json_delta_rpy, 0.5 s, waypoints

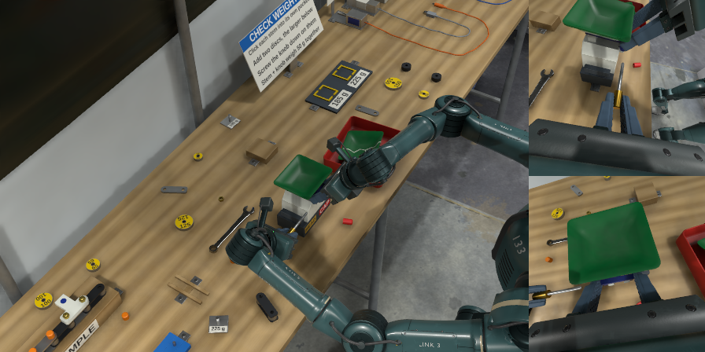R 580 -32 121, 63 -9 -77, -14 -99 0, 49. L 602 109 106, -12 -76 -64, -99 15 0, 12. Base. Camera 148 1003 1395, 33 -59 -73, -90 -44 -6

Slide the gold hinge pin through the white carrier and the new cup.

{"right": {"position": {"x": -5.9, "y": 1.0, "z": -1.2}, "rotation": {"roll": -0.2, "pitch": 0.4, "yaw": 0.0}, "grip": 0.58}, "left": {"position": {"x": 0.3, "y": -0.1, "z": 0.0}, "grip": 0.00}, "base": {"forward": -0.1, "left": -0.1, "turn_left": 0.0}}
